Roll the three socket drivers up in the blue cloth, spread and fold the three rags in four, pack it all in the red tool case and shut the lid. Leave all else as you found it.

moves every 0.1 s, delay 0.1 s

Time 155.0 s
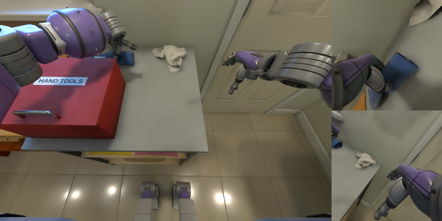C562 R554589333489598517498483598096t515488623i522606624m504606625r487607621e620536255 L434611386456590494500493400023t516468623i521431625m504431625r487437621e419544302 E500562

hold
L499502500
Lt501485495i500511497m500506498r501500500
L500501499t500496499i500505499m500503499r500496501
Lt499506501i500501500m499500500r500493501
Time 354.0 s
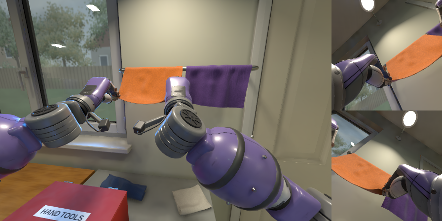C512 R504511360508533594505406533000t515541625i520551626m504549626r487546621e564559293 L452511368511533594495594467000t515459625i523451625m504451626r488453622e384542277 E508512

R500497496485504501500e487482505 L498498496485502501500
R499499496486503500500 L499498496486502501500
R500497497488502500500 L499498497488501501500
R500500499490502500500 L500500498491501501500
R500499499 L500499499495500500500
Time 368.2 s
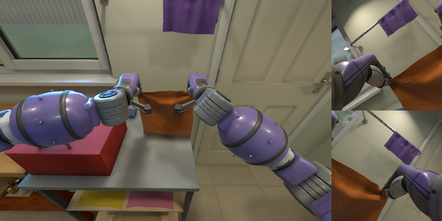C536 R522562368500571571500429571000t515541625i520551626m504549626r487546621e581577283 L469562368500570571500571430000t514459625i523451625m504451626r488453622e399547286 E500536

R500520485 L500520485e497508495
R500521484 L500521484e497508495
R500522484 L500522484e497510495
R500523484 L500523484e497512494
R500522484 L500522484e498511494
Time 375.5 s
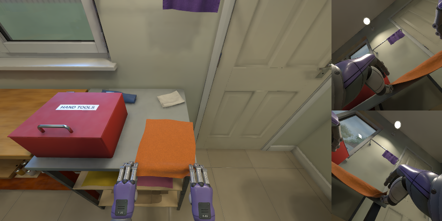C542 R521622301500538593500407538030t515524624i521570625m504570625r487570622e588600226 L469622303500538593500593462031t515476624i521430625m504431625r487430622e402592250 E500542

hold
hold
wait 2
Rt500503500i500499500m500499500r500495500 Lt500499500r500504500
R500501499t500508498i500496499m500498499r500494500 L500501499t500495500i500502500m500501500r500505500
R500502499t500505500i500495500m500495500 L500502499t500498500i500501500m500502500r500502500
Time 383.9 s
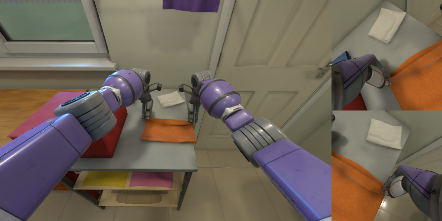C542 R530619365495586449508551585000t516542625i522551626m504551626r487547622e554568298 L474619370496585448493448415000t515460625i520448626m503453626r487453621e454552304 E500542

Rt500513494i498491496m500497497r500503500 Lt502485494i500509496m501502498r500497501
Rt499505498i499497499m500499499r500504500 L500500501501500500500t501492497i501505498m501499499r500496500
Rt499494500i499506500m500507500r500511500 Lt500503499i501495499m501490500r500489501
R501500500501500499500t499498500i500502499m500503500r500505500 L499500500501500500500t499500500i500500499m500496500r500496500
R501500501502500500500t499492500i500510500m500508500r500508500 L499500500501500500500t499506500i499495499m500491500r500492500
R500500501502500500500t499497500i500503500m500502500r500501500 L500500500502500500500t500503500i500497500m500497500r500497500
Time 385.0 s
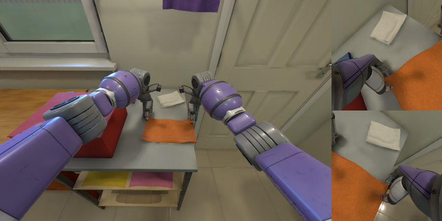C542 R530619365496588453508547588027t515526625i521568626m504568625r487567622e556570296 L474619371496588453492453412027t515474624i521432625m504432625r488434622e447554303 E500542

R500498503507500499500 L500498503507500500500
R500495504509500499500 L500495504509500499500
R500492506511500499500 L500493505511500499500
R499489505512500499500e513506494 L499489506512500499500
R499486504512501499500t500498500i500502500m500502500r500501500 L498486504512500499500e473498495
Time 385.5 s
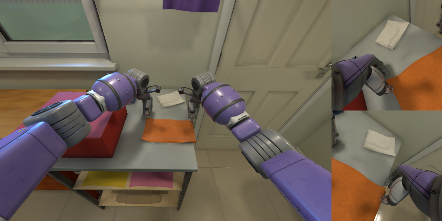C542 R530616368497595468508532594032t515523625i521570626m504570625r487571622e559574293 L474617374497595468492467406032t515476624i521430625m504430625r487429622e437557302 E500542

R497483499512502499500t500497500i500503500m500503500r500503500 L497482499512500499500
R495480494511503499500t500499500i500501500m500501500r500501500 L496480493513500499500
R493477489511505499500t500494500i500506500m500506500r500506500 L496477488513500498500
R491476486510506499500t500498500i500502500m500502500r500502500 L495475485512501498500
R491478486508506499500t500493500i500507500m500507500r500507500 L496478486510501499500
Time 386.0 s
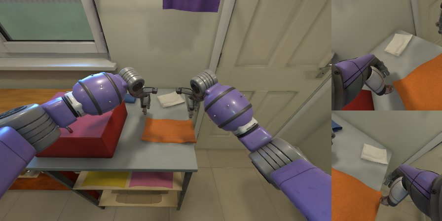C542 R527606366498599489515511598040t515519625i521575626m504575626r487575622e566578289 L472606372499600491492491401032t515476624i521430625m504430625r487429622e421556297 E500542

R493482489506506499500t500491500i500509500m500509500r500509500 L497483488508500499500
R496490494504504499500 L499490492
R498497498
hold
L500500501
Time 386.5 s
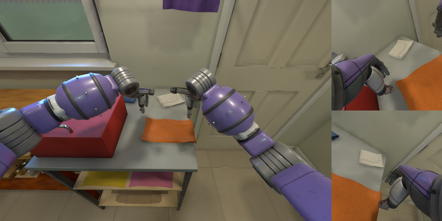C542 R525600363499600497521503598059t514510625i521584626m504584625r487585622e567580288 L471600368500600500491500400032t515476624i521430625m504430625r487429622e412556293 E500542

R500500500
hold
R499500499t501497500i500502500m500502500r500502500 L499499495502500500500
R497501499500502500500 L496498487506499500500
R494502497501504500500t500495500i500504500m500504500r500504500 L493497478509499499500t500501500
R491502496501505499500 L492497472511499499500e473504480
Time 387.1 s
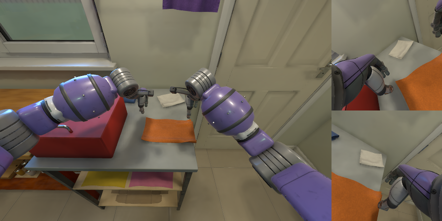C542 R524600363499600497522503597063t515508625i521586626m504586625r487586622e566580288 L470600366500600503492503400032t515476624i521430625m504430625r487429622e410557291 E500542

R490502496501506499500t500495500i500505500m500505500r500505500 L492498468513499499500i500499500m500499500
R490503496501507500500 L492499464514498499500
R490505496501507500500t500496500i500505500m500505500r500505500 L493499463514498499500
R489505496501507500500t500497500m500503500 L494499462515498499500
R488504496501507499500t500497500m500503500 L495500461515499500500r500499500
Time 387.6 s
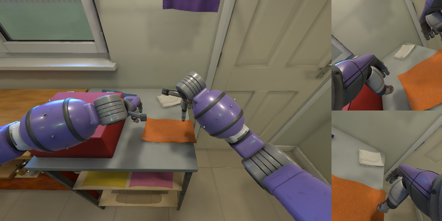C542 R520602361499600499533501594074t515502625i521592626m504592626r487592622e561582288 L467598350502596527495527404033t515477624i521429625m504429626r487429622e396561279 E500542

R488505496501507499500m500501500 L496500462515499500500e486509476
R488506496501508500500 L498501464514499500500
R489506496500508500500 L499503464513499499500
R488507496500509500500 L500506464513499499500
R486508496500509499500 L500508462514499500500
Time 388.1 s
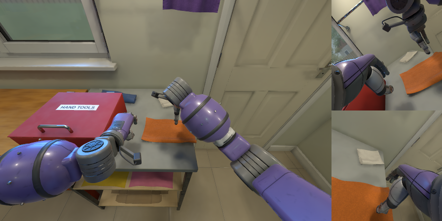C542 R514605359500600500545500589080t515499625i521594626m504594626r487594622e554583288 L465598331502586551497551414034t515477624i521429625m504429626r487428622e389567266 E500542

R485509496500510499500 L500510461514498500500e500519479
R486509496501510500500 L500512462513498500500e501518481
R487510497501510500500 L501513464513499500500e503518480
R488511496500509500500 L501514465513499500500e504518479
R489511497500508500500 L500514467513499500500e504517480
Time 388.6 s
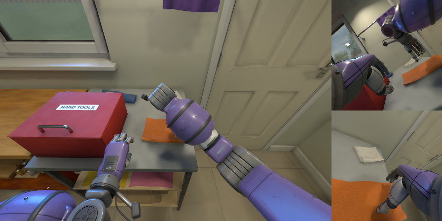C542 R507609357501600501561499580080t515499625i521594626m504594626r487594622e545584288 L465603312501571570500570429034t515477624i521429625m504429626r487428622e389576255 E500542

R491512497500507500500 L500515471512500500500e505516483
R492513498500505500500 L500515476512500501500e506514486
R494512499500504500500 L501516479512500501500e508513489
R495513500500503500500 L502518481511500500500
R496516499500503500500e497500500 L503520482510500500500
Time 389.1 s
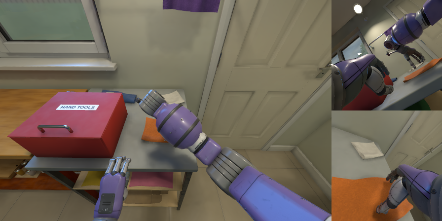C542 R502615356501600501569499572080t515499625i521594626m504594626r487594622e538585287 L465610298500554584500584446034t515477624i521429625m504429626r487428622e392584247 E500542

R497515499500503500500e501499502 L502519486509500500500
R498512500e502498502 L502516490507500500500
R499508500e501499501 L502511494504500500500e507508492
Re501499500 L501505497
hold
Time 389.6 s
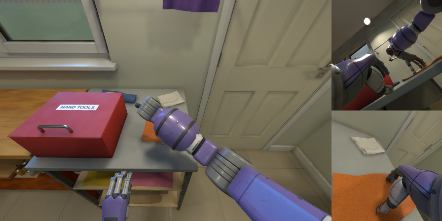C542 R500622355501600501572499569080t515499625i521594626m504594626r487594622e538584287 L466618292500541591500591459034t515477624i521429625m504429626r487428622e397591243 E500542

L500500500500500500500
hold
hold
R499501499500496500500
R497501498500492500500
R496501497500489500500
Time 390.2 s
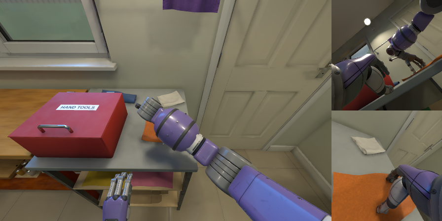C542 R500622355501600501571499571080t515499625i521594626m504594625r487594622e538585287 L466618291500541591500591459034t515477624i521429625m504429626r487428622e397591242 E500542

R495501496500487500500m501500500
R494501495500485500500
R493501495500483500500t499500499
R493501495500483500500
R494501496500483500500
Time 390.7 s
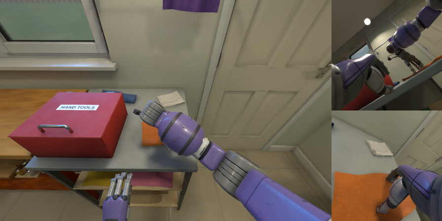C542 R498622353501600501552499585079t515500625i521594626m504594625r487594622e544587285 L466618291500541591500591459034t515477624i521429625m504429626r487428622e397591242 E500542

R494500496500485500500
R495500496500486500500
R496501497500489500500t500499500e510499501
R497501498500492500500
R498500499500495501500
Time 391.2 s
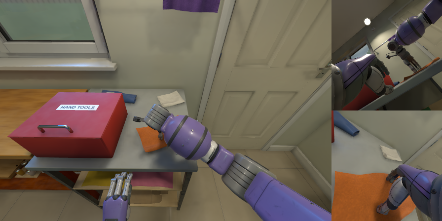C542 R495622351501600501529498596080t515500624i521594626m504595625r487594622e549588285 L466618291500541591500591459034t515477624i521429625m504429626r487428622e397591242 E500542

Rt500500501m499500500
hold
hold
hold
R500501499500497499500
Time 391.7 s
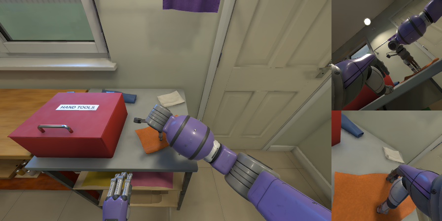C542 R494622351500600501524499597080t515500625i521594626m504595625r487594622e551587285 L466618291500541591500591459034t515477624i521429625m504429626r487428622e397591242 E500542

R499501497500493499500r500499500
R499501496500490500500t500504500i500498500m501498500r500495500
R500501495500489500500t500509501i500495501m501497500
R501501494500487500500t500509501m500497500
R500501493500486500500t500506500i500497500m500497500r500498500
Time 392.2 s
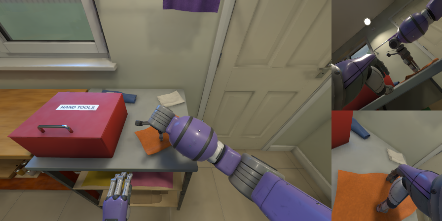C542 R494622350500600501512499599075t516503625i521592626m504593625r487590622e554588284 L466618291500541591500591459034t515477624i521429625m504429626r487428622e397591242 E500542

R500502493500486500500t499500500m500499500
R500502493500486500500t499491499i500505499m500503500r500506500
R501502493500485500500t498488498
R501502493500485500500t498488498
R500501493500486500500t499492499
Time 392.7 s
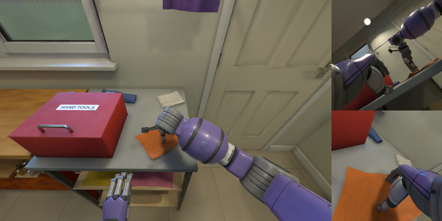C542 R494622346500600501487499599075t516502625i521593626m504593625r487594622e561588282 L466618291500541591500591459034t515477624i521429625m504429626r487428622e397591242 E500542

R500501493500486500500t499494499
R500500492500486501500t500501500e515495499
R501500492500486501500t501504501
R501500493500486500500
R501500492500486500500
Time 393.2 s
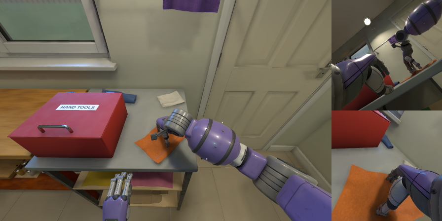C542 R494622342500600502462498593083t515497624i521594625m504595625r487595622e569586281 L466618291500541591500591459034t515477624i521429625m504429626r487428622e397591242 E500542

R502501492500486500500t500502500
R502501491500485500500
R502501492500486500500
R502501492499487500500t499499500
R502501493499488500500
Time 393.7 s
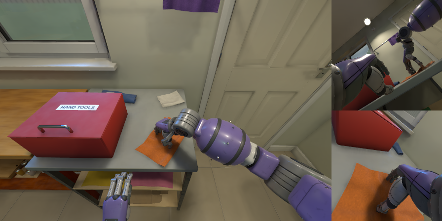C542 R495622338500600502440498580079t516501625i521594625m504595625r487595622e574584281 L466618291500541591500591459034t515477624i521429625m504429626r487428622e397591242 E500542

R502501493500489500500
R502501494500491500500
R501501496500494501500
R501501498500497501500t499499499
R501501499500499500500
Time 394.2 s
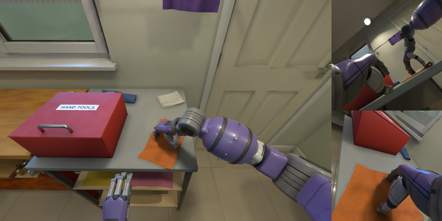C542 R496622335499600501427499568079t515500625i521594625m504595625r487595622e578582280 L466618291500541591500591459034t515477624i521429625m504429626r487428622e397591242 E500542

R500501500t499498499
hold
R500500500500499500500t500499500
R500500498500497500500
R500500496500495500500
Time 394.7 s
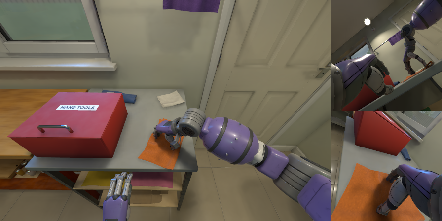C542 R496622335499600501426499567080t514499624i521594625m504595625r487595622e578582280 L466618291500541591500591459034t515477624i521429625m504429626r487428622e397591242 E500542

R500501494500492500500
R501501493500491500500t501500501
R501501492499490500500
R500501492499489500500t501500501
R501501492500488500500
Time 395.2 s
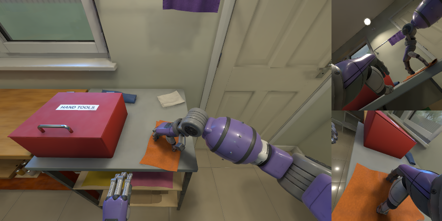C542 R496622332499600501417499556080t515499625i521594625m504595625r487595622e580580280 L466618291500541591500591459034t515477624i521429625m504429626r487428622e397591242 E500542

R501501492500489500500t501500500m501499500
R501501492500490500500
R500501493500491500500
R500501494500492500500
R500501495499494501500
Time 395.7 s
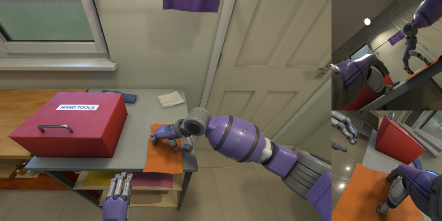C542 R496622328499600501408499540079t515500625i521594625m505594625r487595622e582578280 L466618291500541591500591459034t515477624i521429625m504429626r487428622e397591242 E500542

Rt500500499
R501501499500499500500m499500500
Rt501500499
R500501500
hold
